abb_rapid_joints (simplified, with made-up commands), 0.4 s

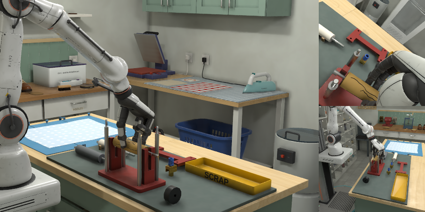R joints 4 1 128 -2 27 -14, 538 -6 150, -17 1 -99, 99 -1 -17, 33, tips 22 39 176, 34 94 179, 9 94 178, -14 59 80, -31 60 72. Torso joints 578. Base. Camera -561 -1324 660, 67 71 -21, 73 -68 1
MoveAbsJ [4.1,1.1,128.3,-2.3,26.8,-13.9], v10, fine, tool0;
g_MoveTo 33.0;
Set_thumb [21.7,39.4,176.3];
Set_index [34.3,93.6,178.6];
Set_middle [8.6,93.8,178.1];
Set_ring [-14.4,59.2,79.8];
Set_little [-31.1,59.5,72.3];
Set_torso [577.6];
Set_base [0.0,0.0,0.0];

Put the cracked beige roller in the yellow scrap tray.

MoveAbsJ [4.1,-2.6,125.6,-5.2,34.6,-15.0], v150, fine, tool0;
g_MoveTo 18.0;
Set_thumb [25.7,80.3,161.1];
Set_index [30.7,70.2,171.3];
Set_middle [7.7,73.3,169.7];
Set_ring [-14.3,60.6,79.8];
Set_little [-30.4,59.5,72.0];
